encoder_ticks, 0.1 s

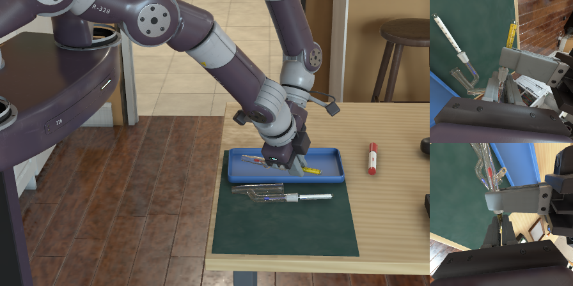R joints -39 55 48 36 58 20 -1, 472 232 850, 17 52 -84, 14 83 55, 10. L joints 25 61 18 81 38 49 109, 424 247 846, -11 -56 -82, -19 -80 57, 17. Torso joints 778. Base. Camera 719 -1001 1534, -29 85 -45, 95 31 -3
1602,2678,2592,2462,2705,2279,2032,10,2335,2745,2254,2965,2477,2606,3292,17,778,0,0,2048

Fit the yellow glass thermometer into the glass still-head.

1602,2676,2602,2453,2716,2279,2021,34,2335,2744,2254,2966,2478,2606,3289,0,778,0,0,2048
